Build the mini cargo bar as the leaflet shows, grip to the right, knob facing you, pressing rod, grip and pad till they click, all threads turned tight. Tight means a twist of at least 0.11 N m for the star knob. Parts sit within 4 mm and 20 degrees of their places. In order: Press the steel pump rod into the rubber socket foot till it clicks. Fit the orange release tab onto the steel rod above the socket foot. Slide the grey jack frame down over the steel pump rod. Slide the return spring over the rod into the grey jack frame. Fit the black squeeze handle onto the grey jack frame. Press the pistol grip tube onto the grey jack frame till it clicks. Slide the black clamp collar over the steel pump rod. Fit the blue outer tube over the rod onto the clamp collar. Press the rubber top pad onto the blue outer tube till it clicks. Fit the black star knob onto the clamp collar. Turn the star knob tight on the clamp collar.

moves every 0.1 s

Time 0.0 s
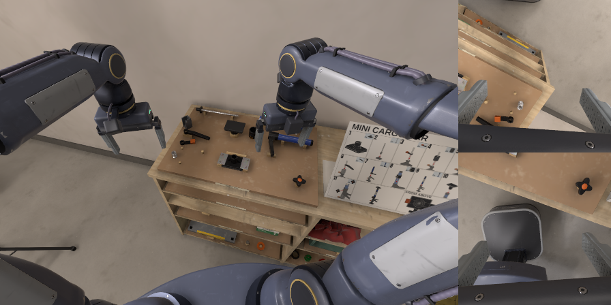C550 R535603343500600500599500517110e573536274 L441603342500600500401500483110e425536265

R500499499 L500499499
B505502494
B516507479
B530513462
B540517451
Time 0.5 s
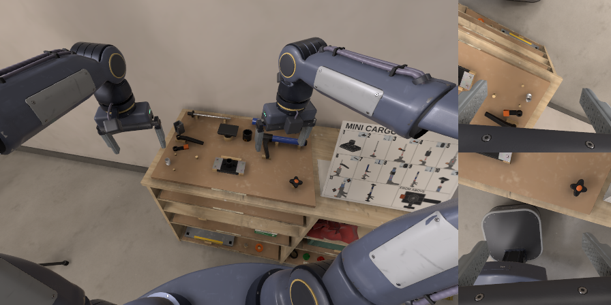C550 R535602343500600500599500517110e573536275 L441603342500600500401500483110e426536263

B543517448
B537515454
B525510469
B510504487
B501501497
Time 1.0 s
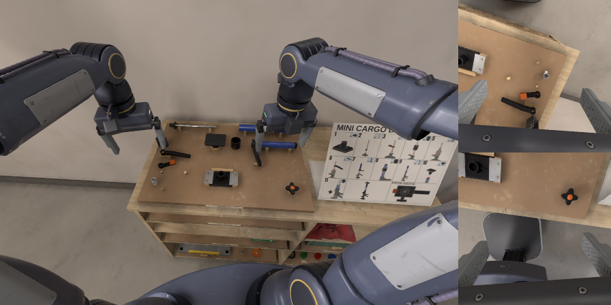C550 R535602342500600500599500516110e573535273 L442603341500600500401500483110e426536264

B500500499
B502501497
B504502496
B505502495
B505502494
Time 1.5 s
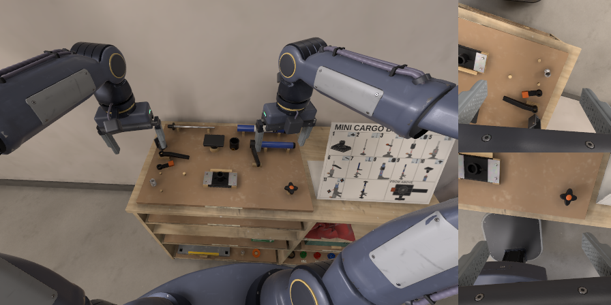C550 R535603343500600500599500516110e573536274 L441603342500600500401500483110e426536265

B505503493
B506503492
B507503491
B508503490
B509504489
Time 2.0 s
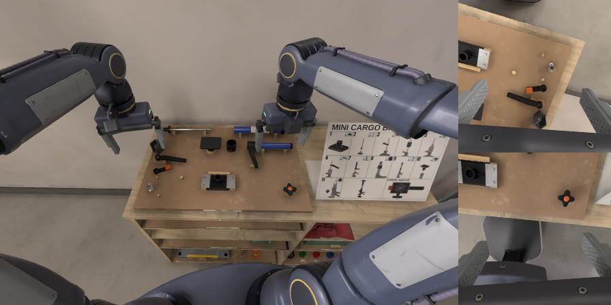C550 R535602343500600500599500517110e573536274 L441603342500600500401500483110e425536265

B509504489
B509504489
B509504488
B510505487
L500500499 B510505488
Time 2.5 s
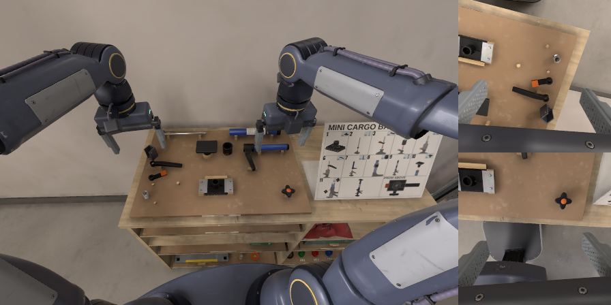C550 R535602343500600500599500517110e573536274 L441603342500600500401500483110e425536265

B510504488
B510504488
B509504488
B509504488
B509504489
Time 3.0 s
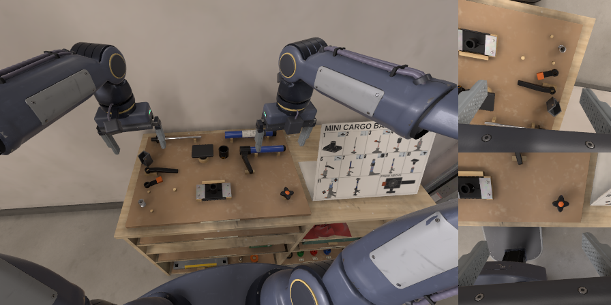C550 R535602343500600500599500516110e573536274 L441603342500600500401500483110e425536265

R500500499 B508504490
B507503491
B507503491
B507503492
B506503493
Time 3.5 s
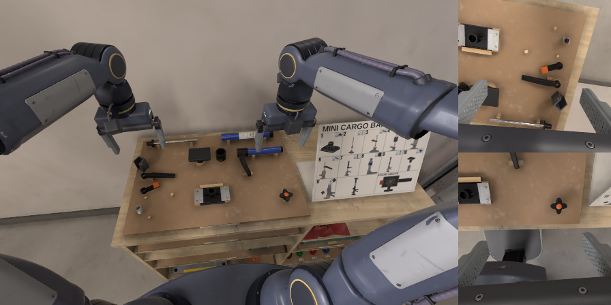C550 R535603343500600500599500517110e573536274 L441603342500600500401500483110e425536265

B505502494
B504502495
B503501496
B502501497
hold
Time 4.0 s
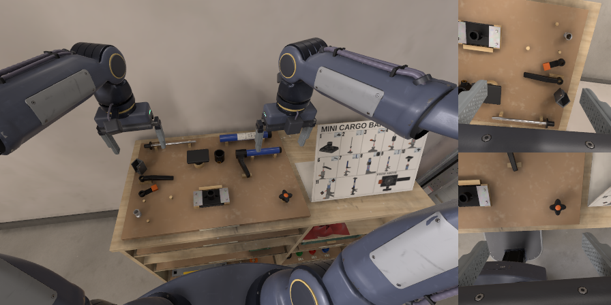C550 R535603342500600500599500517110e573536274 L441603342500600500401500483110e425536265

hold
B501500499
B502501498
B502501497
B503501496
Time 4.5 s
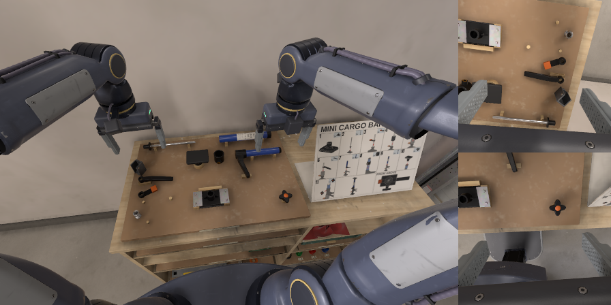C550 R535603343500600500599500517110e573536274 L441604342500600500401500483110e425536265

B504502495
B504502495
B504502494
B504502494
B504502495
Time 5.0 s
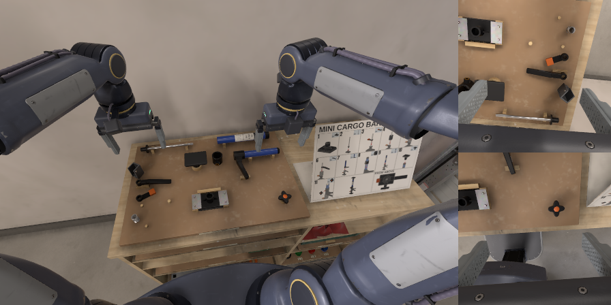C550 R535603343500600500599500517110e573536274 L441603342500600500401500483110e425536265

B504502496
B504501496
B503501496
hold
hold
